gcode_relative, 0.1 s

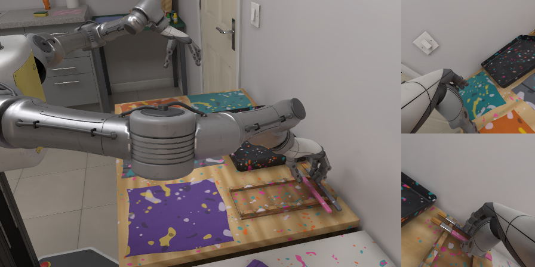R 800 -244 855, 17 0 -98, 98 -2 17, 22, tips 15 32 134, 25 70 135, 7 70 135, -11 70 132. L 578 347 1007, 0 0 -100, -100 0 0, 104, tips 9 10 133, 25 -112 135, 7 -113 135, -11 -113 131. Base. Camera 375 -924 1427, 18 85 -49, 97 -22 -4

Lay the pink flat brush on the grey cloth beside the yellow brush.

T1 G91 G1 X0.3 Y0.2 Z-1.8 A0.0 B0.0 C0.0 S22.2
